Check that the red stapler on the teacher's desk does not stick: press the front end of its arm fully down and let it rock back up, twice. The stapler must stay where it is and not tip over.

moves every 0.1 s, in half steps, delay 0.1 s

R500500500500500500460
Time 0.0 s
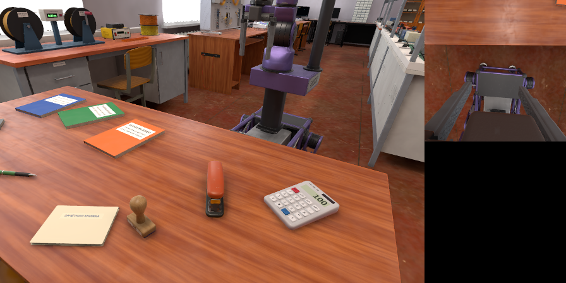C529 R538537458500600500417500556080e573437529

R497504486497500501460
R488508462495498502460
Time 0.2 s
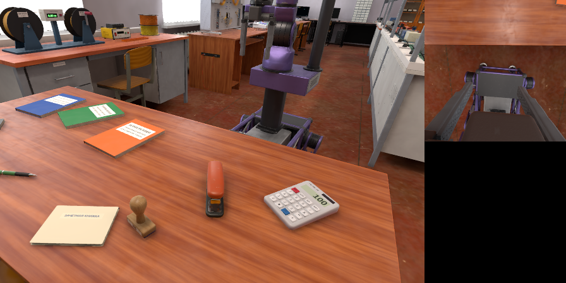C529 R538537458500600500417500556069e573437529

R482514434492496504460
R475520410487494506460
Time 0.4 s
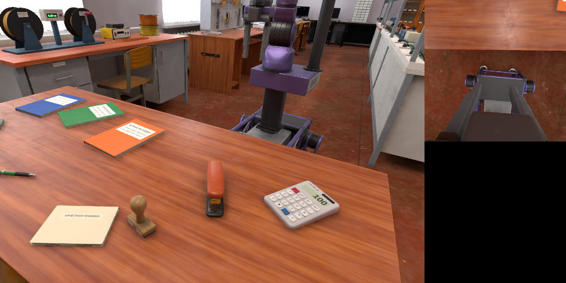C529 R536538452499600498417501555040e572437527

R471524398487494508467
R468524395485494507500
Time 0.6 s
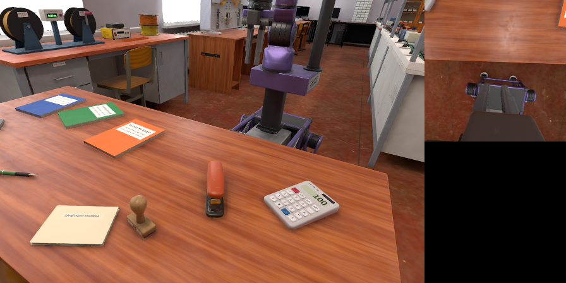C529 R534540442497600493415501553011e569439521

R467524397484494509500
R469522399484494509500
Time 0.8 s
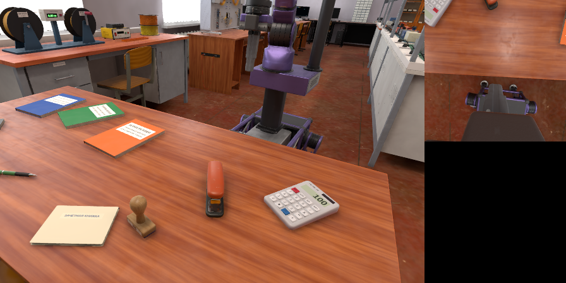C529 R530543431495599488414502551000e566442513

R470524395484494509500
R468526395485494507500
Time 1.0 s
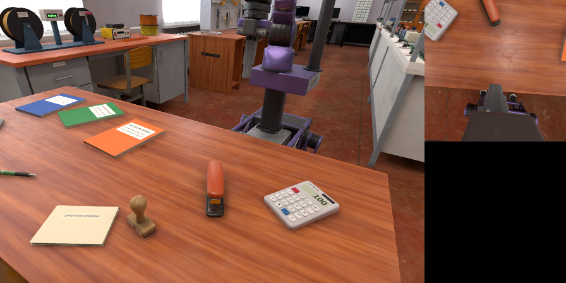C529 R527546420492598483413502549000e563445507

R469526397485494507500
R469526397484494509500
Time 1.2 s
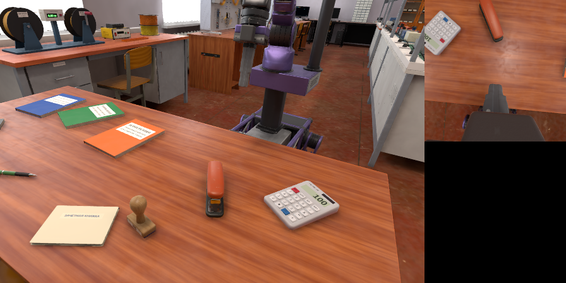C529 R524548409490597477412502547000e561449499

R471528398484494509500
R469530397485494507500
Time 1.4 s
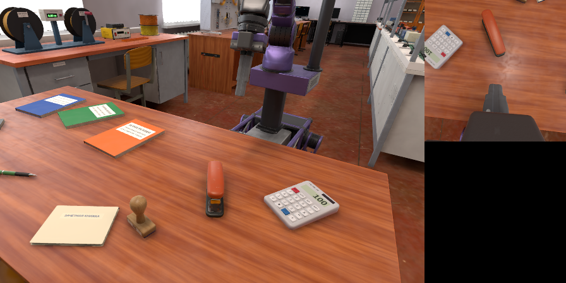C529 R521551398488595472411502545000e558454493

R469532399485494507500
R470532400484494509500
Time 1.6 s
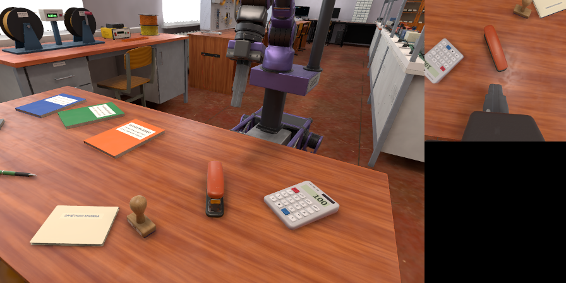C529 R518555387486593467410502543000e556460486

R472534401484494509500
R472536402485494507500
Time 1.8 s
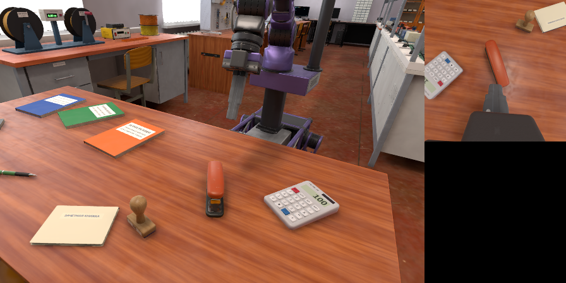C529 R515558376484591462409501541000e553468480

R472540407485494507500
R473542416485494507500
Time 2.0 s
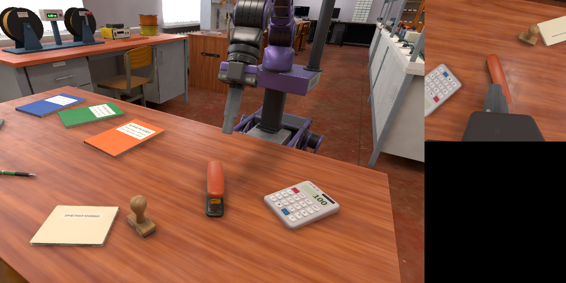C529 R512562366483589457408501539000e551476474

R478538430487496506500
R482532449492498505500
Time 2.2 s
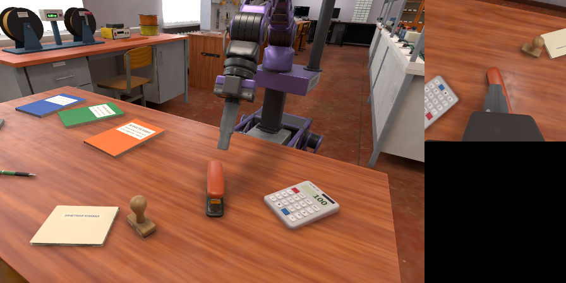C529 R509567357482586452407501537000e550486469

R490520469494498504500
R496510488
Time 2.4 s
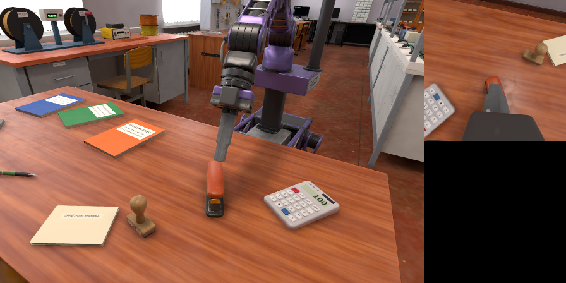C529 R508570353481584450407500536000e549493465

R498500499497500501500
hold
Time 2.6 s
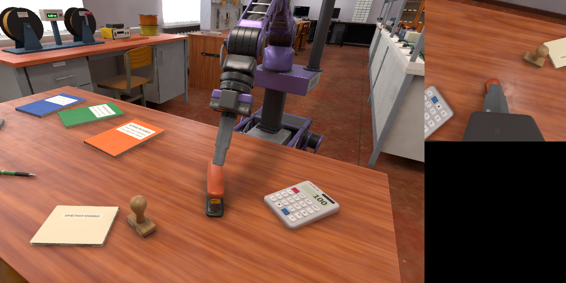C529 R508571352481584449407500536000e549495464

hold
R499502497
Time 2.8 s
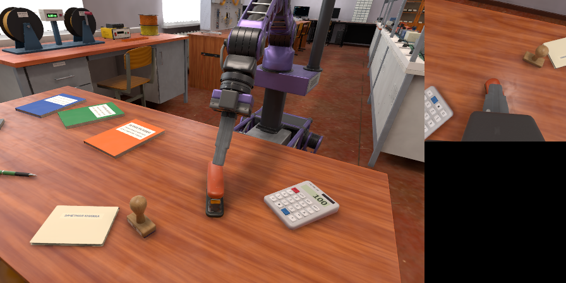C529 R508571352480584449407500536000e549495465

R497518490
R495536483
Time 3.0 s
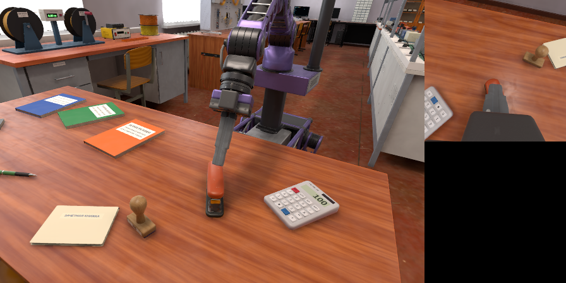C529 R508571351480584449407500536000e549495465

R495546483
R497546486
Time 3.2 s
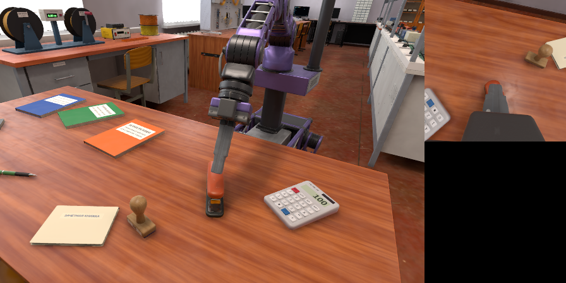C529 R507576350480584449407500536000e548500463

R498544493
R499540497
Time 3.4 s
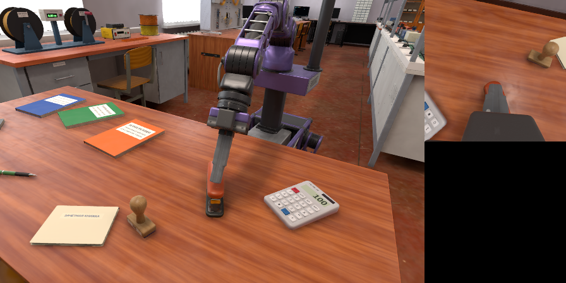C529 R507581348480584449407500536000e548505462

R500536500
R500552500
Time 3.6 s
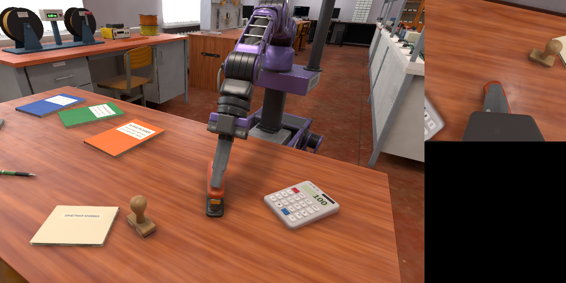C529 R507582348480583448407500536000e548507461

R501560503
R500566506
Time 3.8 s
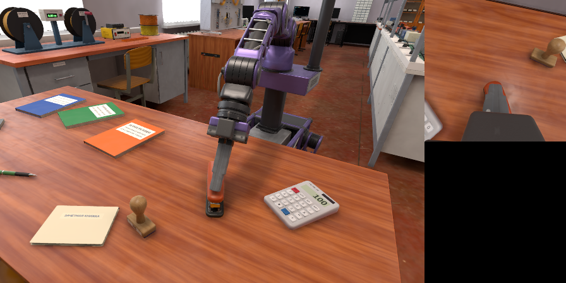C529 R507585348480582447407500536000e548509461

R502566507
R501566509
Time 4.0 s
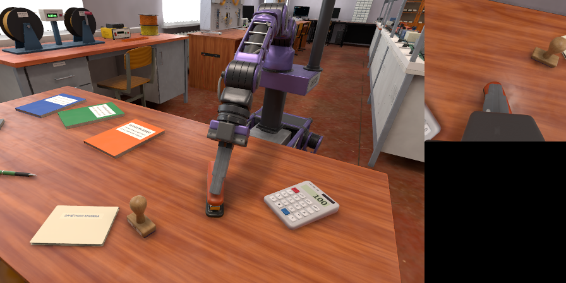C529 R506586347479581446407500536000e548510461

R508566513
hold
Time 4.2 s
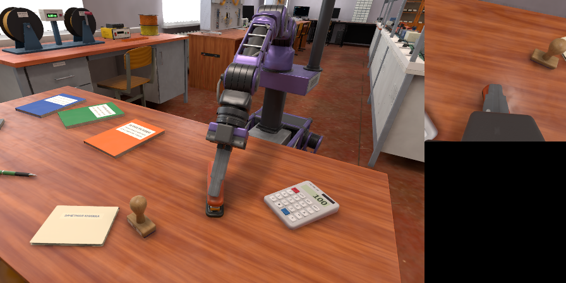C529 R506587346479581445407500536000e548511461

hold
R508564518
hold
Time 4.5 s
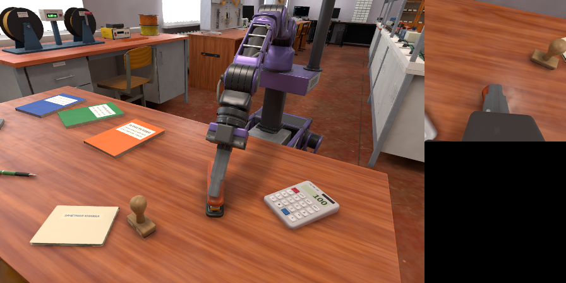C529 R506587346478580444407500536000e548511461

hold
R508550518
R509532516
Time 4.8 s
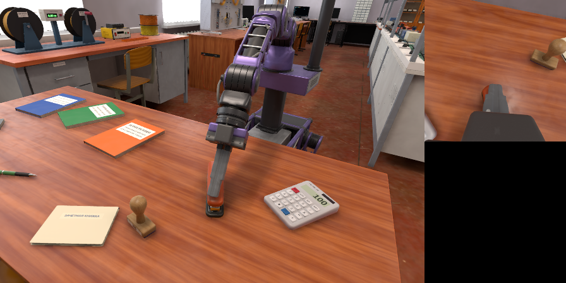C529 R506587346478580444407500536000e548511461

R507512515
R507496511
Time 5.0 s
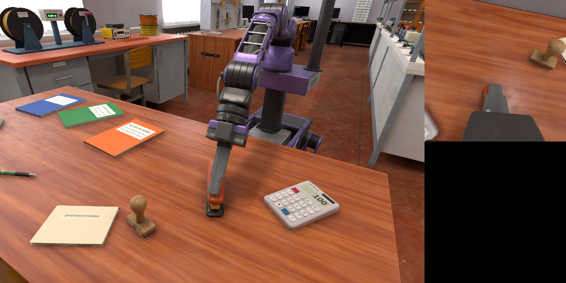C529 R506585347479581445407500536000e548510461

R507488509
R506482506
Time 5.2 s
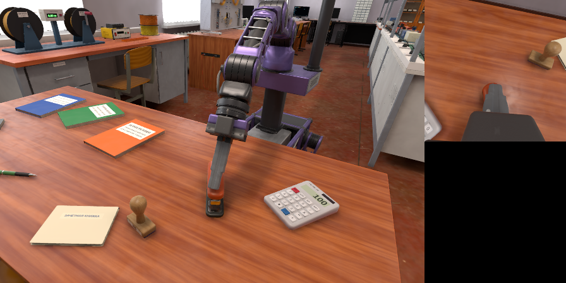C529 R506582348479582447407500536000e548508461

R503478503
R500478500
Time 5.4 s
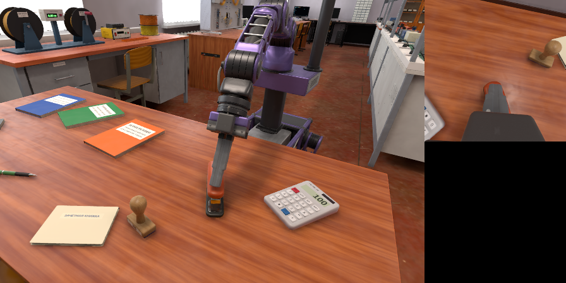C529 R507580348480583449407500536000e548507461

R500500500
R500516500
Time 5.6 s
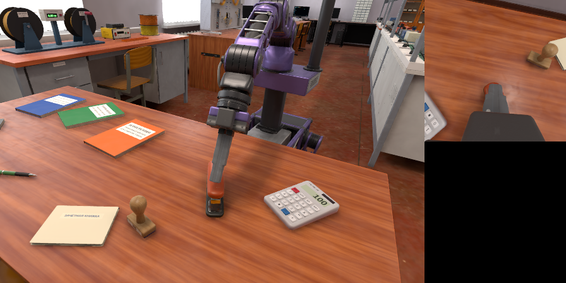C529 R507579348480584449407500536000e548506462

R500528500
R500534500
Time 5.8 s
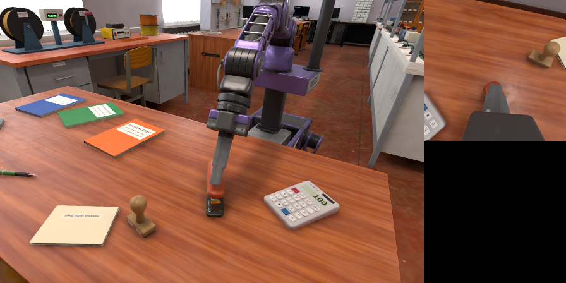C529 R507581348480584449407500536000e548507461

R502538501
R501554503
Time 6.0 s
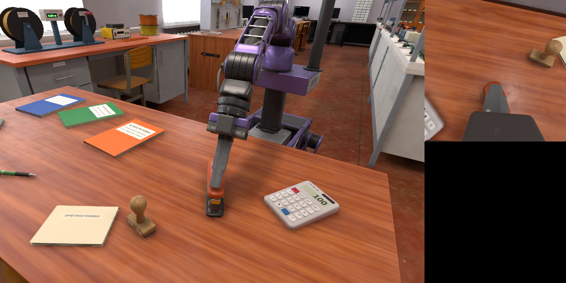C529 R507582348480583448407500536000e548508461

R501562504
R502568507
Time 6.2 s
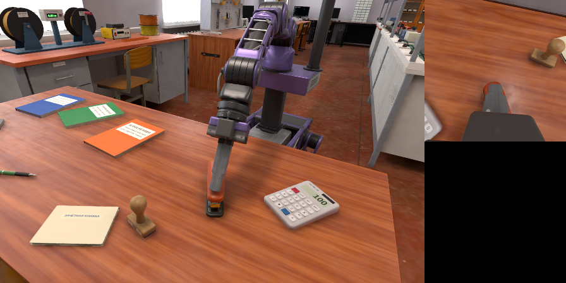C529 R507585347480582447407500536000e548509461

R501570509
R503570510
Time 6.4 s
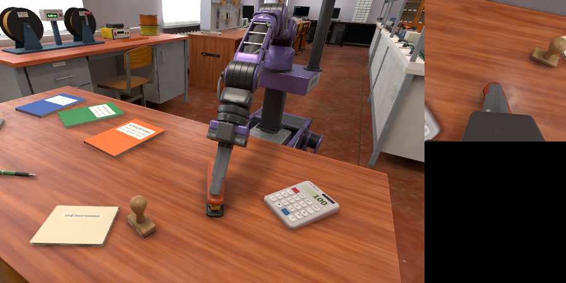C529 R506586347479581445407500536000e548510461

R508568513
hold
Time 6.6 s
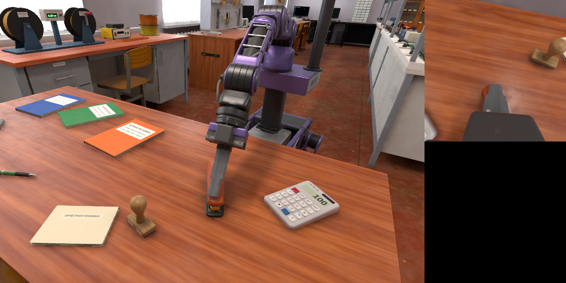C529 R506587346479580444407500536000e548511461

hold
hold
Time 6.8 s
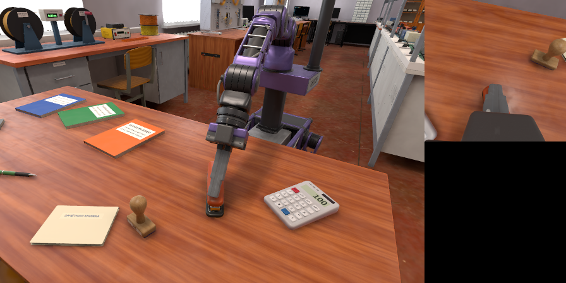C529 R506587346478580444407500536000e548511461

R508550520
R508532520
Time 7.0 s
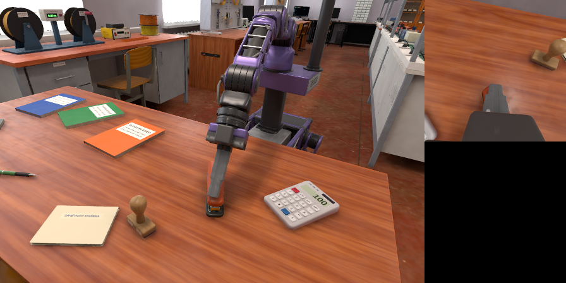C529 R506587346478580444407500536000e548511461

R507512515
R507496511
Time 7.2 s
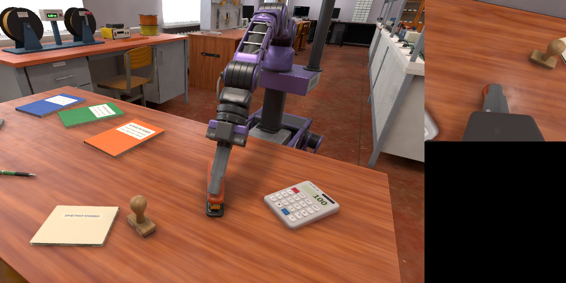C529 R506585347479581445407500536000e548509461

R507486509
R506476506
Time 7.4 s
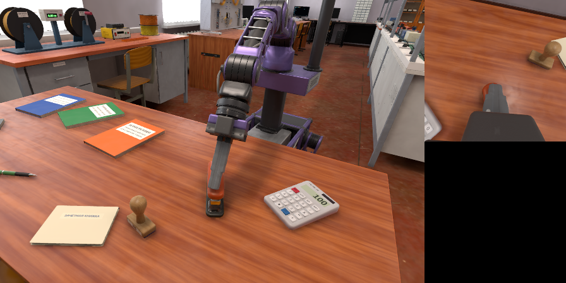C529 R506582348479582447407500536000e548508461

R504464501
R500454500
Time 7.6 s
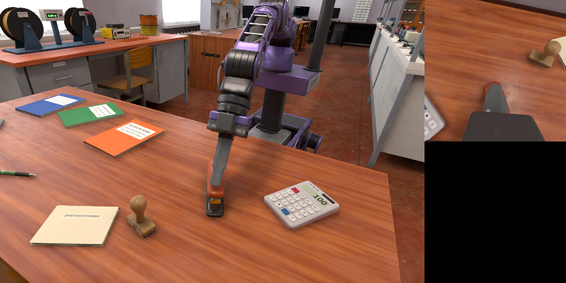C529 R507580348480583449407500536000e548506461

R500476500
R500492500
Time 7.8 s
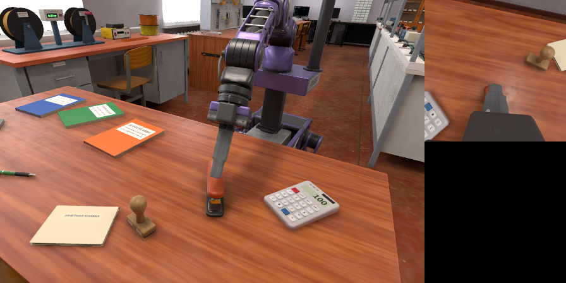C529 R507575348480584449407500536000e548504462

hold
hold
R504480512500500500540
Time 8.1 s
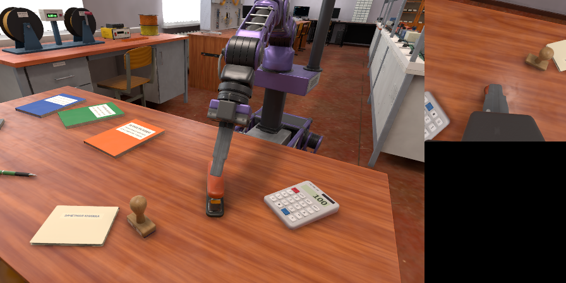C529 R507575348480584449407500536000e548504462

R510458525500500500540
R514436537500500500540
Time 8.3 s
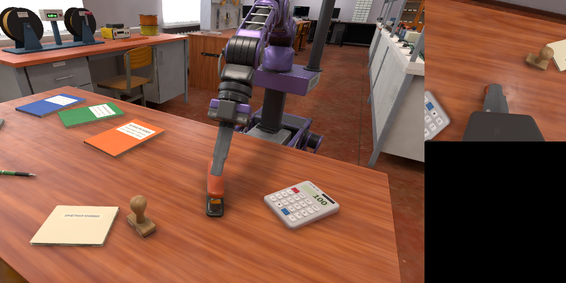C529 R507574349480584449407500536003e548501463

R518432545500500500540
R517434542500500500540
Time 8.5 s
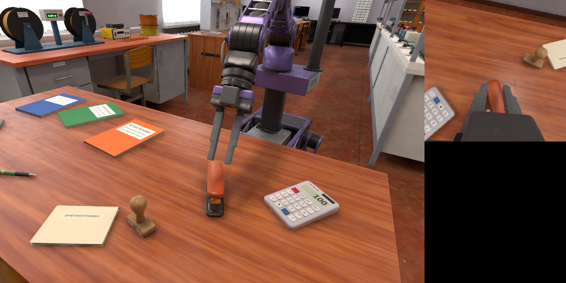C529 R509567353480584449407500536032e549492466

R512450532502500501534
R507476517
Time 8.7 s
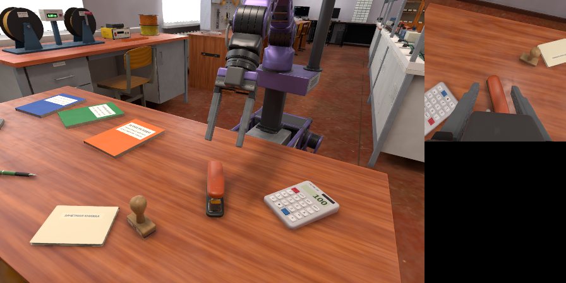C529 R510559358480583448407500536061e551482470

hold
R500502500
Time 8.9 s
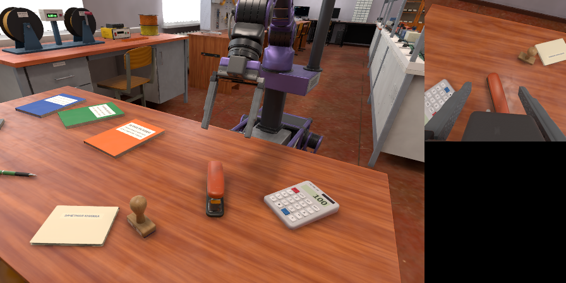C529 R511556360480583449407499536080e552478472

hold
hold
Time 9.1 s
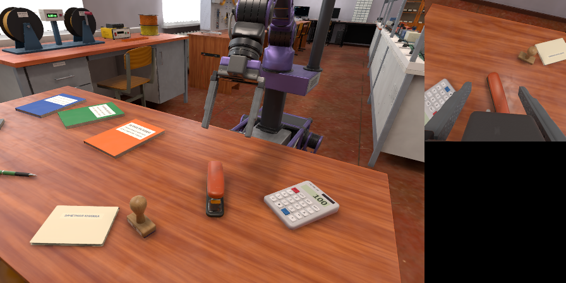C529 R511556360480584449407499536080e552478472

hold
R500500500
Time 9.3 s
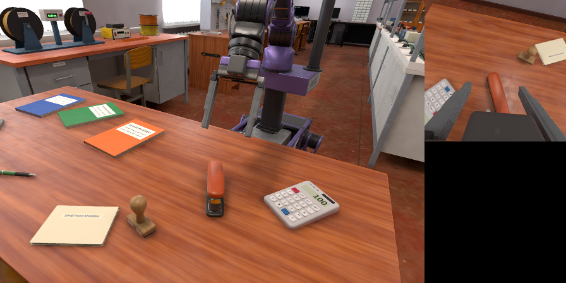C529 R511556360480584449407499536080e552478472

hold
hold
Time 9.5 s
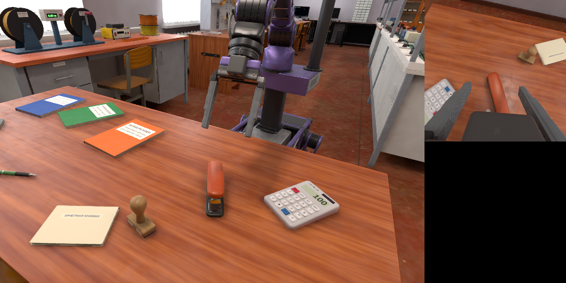C529 R511556360480584449407499536080e552478472

hold
hold
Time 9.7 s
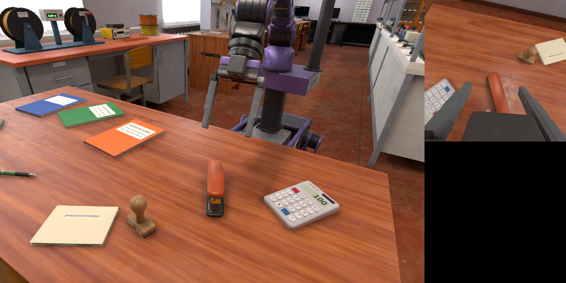C529 R511556360480584449407499536080e552478472

hold
hold
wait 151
done
